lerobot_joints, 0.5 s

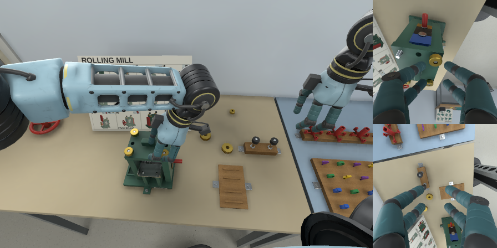R joints 137 101 -119 126 -86 108 58, 331 -401 1129, 1 0 -100, -86 50 0, 36, tips 19 -26 131, 19 26 131, -19 26 131, -19 -26 131. L joints 102 -6 -104 86 -81 101 -101, 389 -22 1063, 8 43 -90, -98 17 0, 31, tips 19 24 131, 19 -23 131, -19 -23 131, -19 23 131. Torso joints 792. Base. Camera 126 -24 1486, 60 -17 -78, -28 -96 0
{"right_j1.pos": 136.7, "right_j2.pos": 101.0, "right_j3.pos": -118.6, "right_j4.pos": 126.5, "right_j5.pos": -86.2, "right_j6.pos": 108.3, "right_j7.pos": 58.4, "right_grip.pos": 32, "right_thumb_x.pos": 18.5, "right_thumb_y.pos": -26.1, "right_thumb_z.pos": 131.3, "right_index_x.pos": 18.6, "right_index_y.pos": 25.7, "right_index_z.pos": 131.2, "right_middle_x.pos": -18.6, "right_middle_y.pos": 25.9, "right_middle_z.pos": 131.2, "right_ring_x.pos": -18.6, "right_ring_y.pos": -26.0, "right_ring_z.pos": 131.2, "left_j1.pos": 102.4, "left_j2.pos": -5.6, "left_j3.pos": -104.4, "left_j4.pos": 86.5, "left_j5.pos": -81.5, "left_j6.pos": 100.6, "left_j7.pos": -101.1, "left_grip.pos": 27, "left_thumb_x.pos": 18.9, "left_thumb_y.pos": 23.6, "left_thumb_z.pos": 131.4, "left_index_x.pos": 18.6, "left_index_y.pos": -23.2, "left_index_z.pos": 130.6, "left_middle_x.pos": -18.6, "left_middle_y.pos": -22.9, "left_middle_z.pos": 130.9, "left_ring_x.pos": -18.6, "left_ring_y.pos": 23.2, "left_ring_z.pos": 130.6, "t1.pos": 792.4, "forward.pos": 0.0, "left.pos": 0.0, "turn_left.pos": 0.0}

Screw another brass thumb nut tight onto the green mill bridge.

{"right_j1.pos": 136.7, "right_j2.pos": 101.1, "right_j3.pos": -118.6, "right_j4.pos": 126.5, "right_j5.pos": -86.2, "right_j6.pos": 108.3, "right_j7.pos": 58.4, "right_grip.pos": 32, "right_thumb_x.pos": 18.5, "right_thumb_y.pos": -26.1, "right_thumb_z.pos": 131.3, "right_index_x.pos": 18.6, "right_index_y.pos": 25.8, "right_index_z.pos": 131.2, "right_middle_x.pos": -18.6, "right_middle_y.pos": 25.7, "right_middle_z.pos": 131.2, "right_ring_x.pos": -18.6, "right_ring_y.pos": -26.2, "right_ring_z.pos": 131.1, "left_j1.pos": 97.8, "left_j2.pos": 1.0, "left_j3.pos": -103.0, "left_j4.pos": 75.8, "left_j5.pos": -59.8, "left_j6.pos": 96.4, "left_j7.pos": -41.0, "left_grip.pos": 27, "left_thumb_x.pos": 18.9, "left_thumb_y.pos": 23.5, "left_thumb_z.pos": 131.5, "left_index_x.pos": 18.6, "left_index_y.pos": -22.7, "left_index_z.pos": 130.6, "left_middle_x.pos": -18.6, "left_middle_y.pos": -23.0, "left_middle_z.pos": 131.0, "left_ring_x.pos": -18.6, "left_ring_y.pos": 22.9, "left_ring_z.pos": 130.7, "t1.pos": 792.5, "forward.pos": 0.0, "left.pos": 0.0, "turn_left.pos": 0.0}
